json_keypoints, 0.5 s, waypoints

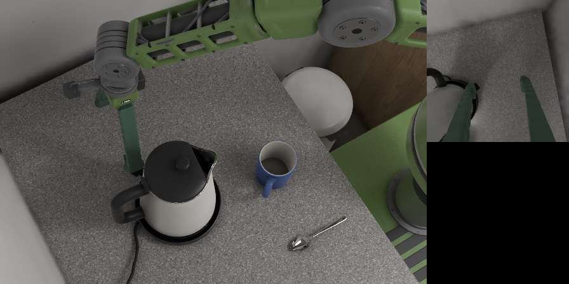R 455 685 62, 1 10 -99, 100 -9 0, 140. Camera -56 811 1299, 30 -22 -93, -51 -86 4
{"arm": {"points": [454.2, 672.3, 180.8, 375.2, 691.8, 61.8, 534.6, 677.8, 61.2]}}

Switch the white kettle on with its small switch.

{"arm": {"points": [454.1, 671.9, 160.8, 375.4, 691.9, 41.7, 534.7, 677.7, 41.3]}}
